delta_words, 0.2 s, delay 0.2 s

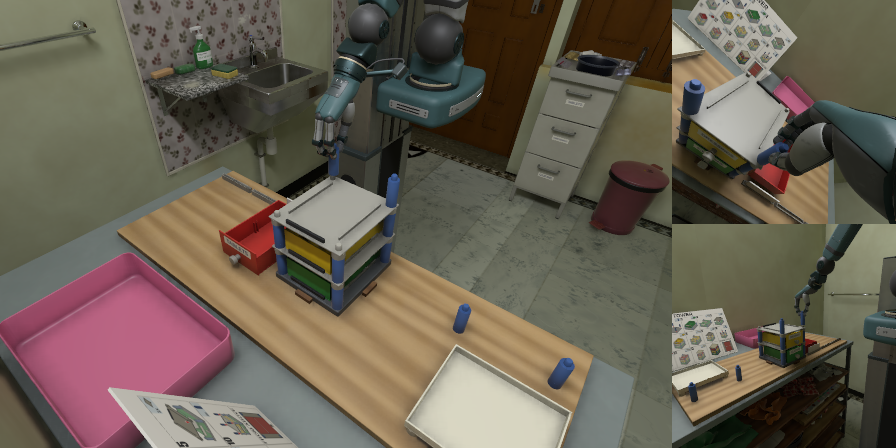R 4 392 729, 0 100 0, -64 0 -77, 13, tips 15 33 124, 23 60 125, 6 61 125. Base. Camera 1486, 1 63 78, 100 -2 0

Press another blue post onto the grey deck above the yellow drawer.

R down 18 away 1 tipaway 0 close 13t503530487i498486494m500485493 B500500500
